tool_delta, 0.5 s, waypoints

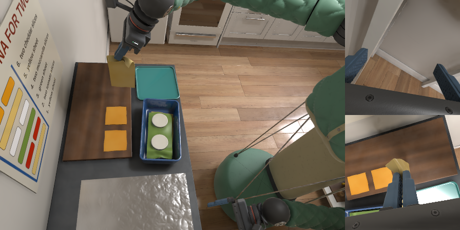R -96 468 511, -47 88 -3, -7 0 100, 4. L 277 824 100, -89 44 -12, -29 -33 90, 110. Camera 1559, 12 83 55, 99 -15 0

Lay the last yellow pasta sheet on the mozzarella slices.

R377469431498499505501 L500500500500500500500
